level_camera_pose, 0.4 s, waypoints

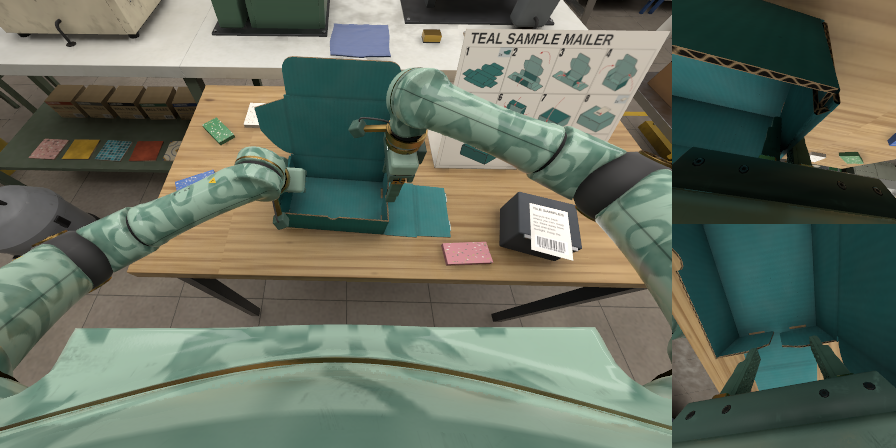R 119 453 347, -1 100 2, 1 -2 100, 70. L -115 493 380, 5 82 57, -100 0 8, 9. Base. Head 0 62. Camera 1389, 0 88 47, 100 0 0
R530613337499600502501498600070 L471623345505582557400500508009 B500500500 E500500

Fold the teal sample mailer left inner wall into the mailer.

R530615336499600501501499600070 L471629345504582556400501507008 E499500
